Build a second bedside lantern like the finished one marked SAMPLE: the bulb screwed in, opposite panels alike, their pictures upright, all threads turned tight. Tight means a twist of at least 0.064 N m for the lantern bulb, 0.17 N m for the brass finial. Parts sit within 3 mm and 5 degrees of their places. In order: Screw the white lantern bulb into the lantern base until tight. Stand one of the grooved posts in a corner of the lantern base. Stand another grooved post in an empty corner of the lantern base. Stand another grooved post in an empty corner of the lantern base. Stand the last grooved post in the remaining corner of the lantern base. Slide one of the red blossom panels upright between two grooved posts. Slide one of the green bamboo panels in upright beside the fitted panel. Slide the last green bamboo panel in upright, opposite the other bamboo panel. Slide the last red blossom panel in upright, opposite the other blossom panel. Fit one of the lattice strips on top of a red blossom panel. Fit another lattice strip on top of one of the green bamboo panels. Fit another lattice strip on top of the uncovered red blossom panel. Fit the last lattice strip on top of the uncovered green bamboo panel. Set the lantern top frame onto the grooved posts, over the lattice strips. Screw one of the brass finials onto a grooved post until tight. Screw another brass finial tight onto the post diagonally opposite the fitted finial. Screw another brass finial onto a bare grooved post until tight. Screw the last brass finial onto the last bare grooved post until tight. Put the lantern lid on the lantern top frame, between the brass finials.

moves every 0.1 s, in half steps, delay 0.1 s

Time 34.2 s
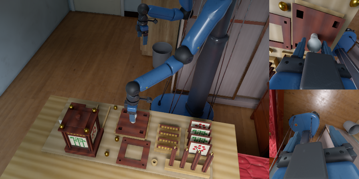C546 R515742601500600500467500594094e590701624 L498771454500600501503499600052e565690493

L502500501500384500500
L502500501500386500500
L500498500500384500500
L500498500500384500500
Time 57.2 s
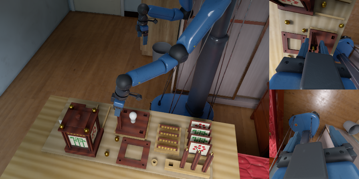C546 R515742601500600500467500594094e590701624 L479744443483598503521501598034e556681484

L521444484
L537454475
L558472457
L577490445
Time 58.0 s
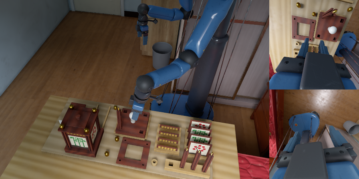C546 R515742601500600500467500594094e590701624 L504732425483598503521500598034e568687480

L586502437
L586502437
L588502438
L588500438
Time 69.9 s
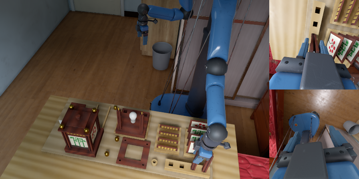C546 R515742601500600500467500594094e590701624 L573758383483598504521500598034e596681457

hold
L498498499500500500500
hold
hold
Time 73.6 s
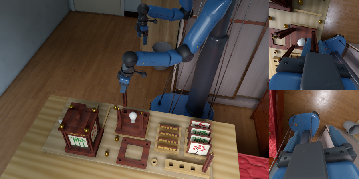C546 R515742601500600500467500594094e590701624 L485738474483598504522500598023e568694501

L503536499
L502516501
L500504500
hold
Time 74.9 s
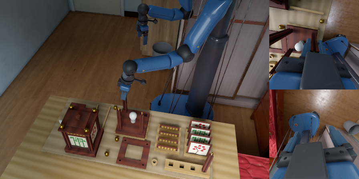C546 R515742601500600500467500594094e590701624 L485750473484599504522500597023e569694501

L501522498
L500516500
L500508500
hold
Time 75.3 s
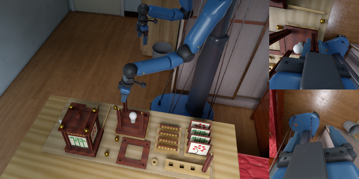C546 R515742601500600500467500594094e590701624 L485755473484599504522500597023e569694501

hold
L500504500500500500511
hold
hold
hold
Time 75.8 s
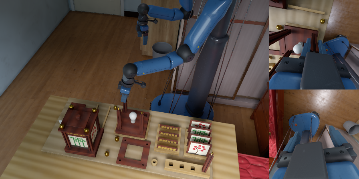C546 R515742601500600500467500594094e590701624 L485755473484599504522500597023e569694501

hold
hold
L500492500
L502482501
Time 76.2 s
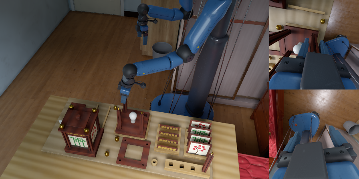C546 R515742601500600500467500594094e590701624 L485756473484599504522500597034e569694501

L502466501
L500452500
L501440498
L501438498
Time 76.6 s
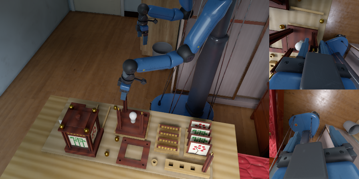C546 R515742601500600500467500594094e590701624 L485747473483599504522500597034e569694501

L507442492
L519446483
L535458468
L554476451
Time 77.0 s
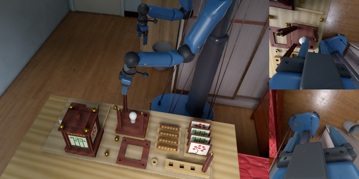C546 R515742601500600500467500594094e590701624 L488734470483599504522500597034e569694500

L567490439
L574498431
L574502429
L574500431
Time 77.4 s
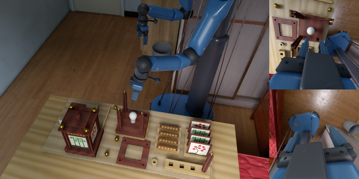C546 R515742601500600500467500594094e590701624 L503732456483599504522500597034e576696497

L576500431
L576500430
L576502430
L574502431
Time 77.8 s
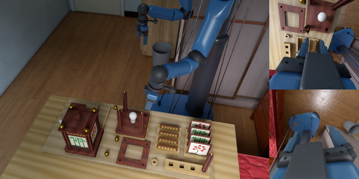C546 R515742601500600500467500594094e590701624 L520732441483598504522500597034e583697494

L574502431
L576500430
L576500430500498500500
L574500429
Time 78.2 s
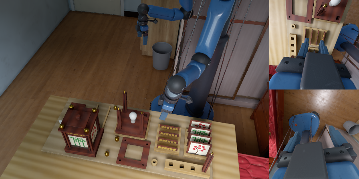C546 R515742601500600500467500594094e590701624 L537733425483598504522500597034e587697489

L574500429
L574500431
L574500431
L576500430
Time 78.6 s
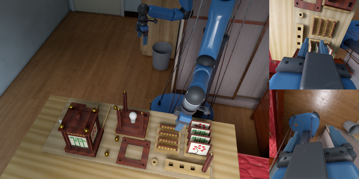C546 R515742601500600500467500594094e590701624 L554733409483598504522499598034e591695481

L576500430
L574500429
L574500431498498499500
L574500431
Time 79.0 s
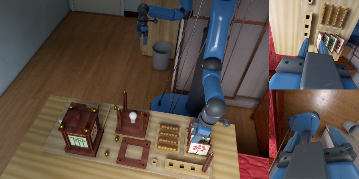C546 R515742601500600500467500594094e590701624 L571733393483598504522499598034e595690470

L567502439
L554506451
L536512466
L519516483
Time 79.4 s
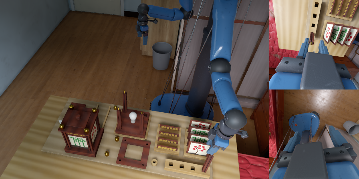C546 R515742601500600500467500594094e590701624 L584735381483598504521500598034e600683459

L506516496
L500508500
hold
hold
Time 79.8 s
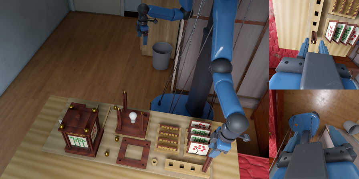C546 R515742601500600500467500594094e590701624 L586737380483598504521500598034e601681457

hold
L500512500
L500526500
L502546501
L502562501
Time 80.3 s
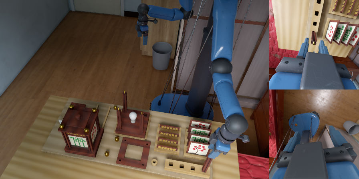C546 R515742601500600500467500594094e590701624 L586740380483598504521500598034e601681457

L502564501
L500558500
L500542500
L499526502
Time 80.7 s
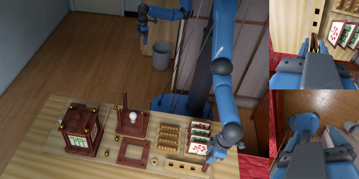C546 R515742601500600500467500594094e590701624 L586754380483598504521500598034e601680456

L501514503
hold
hold
L500498500500500500466
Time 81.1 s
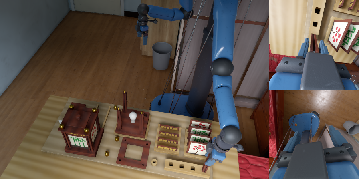C546 R515742601500600500467500594094e590701624 L586758380483598504521500598034e601679455

hold
hold
hold
hold
hold
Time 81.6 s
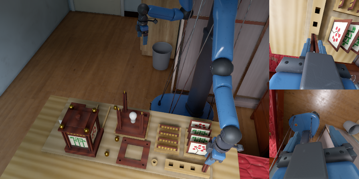C546 R515742601500600500467500594094e590701624 L586758380483598504521500598024e601679455

L500498500
L500488500
L500472500
L499448502
L494426504
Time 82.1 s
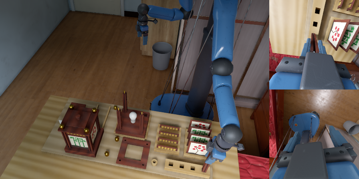C546 R515742601500600500467500594094e590701624 L586755380483598503521500598023e601680456

L479420516
L461428533
L438454548
L423482562
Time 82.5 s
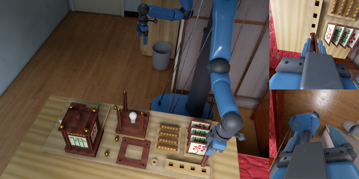C546 R515742601500600500467500594094e590701624 L582738383483599503521501598023e600684461

L416500568
L414508567
L418510568
L419510571
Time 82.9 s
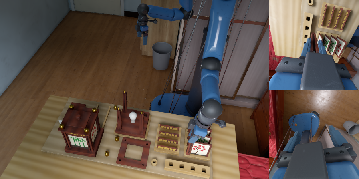C546 R515742601500600500467500594094e590701624 L564737398483599503521500598023e594691472

L422510574
L427510578
L432510582
L435510585
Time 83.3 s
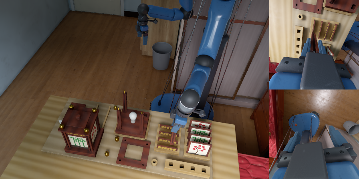C546 R515742601500600500467500594094e590701624 L546739414483599503521500598023e590696483

L439508588
L442508590502502501500
L448510592
L451510595
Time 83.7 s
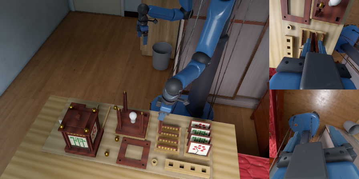C546 R515742601500600500467500594094e590701624 L532741434484599504521500598023e589699494

L453510596
L454508594
L459508585
L466506571
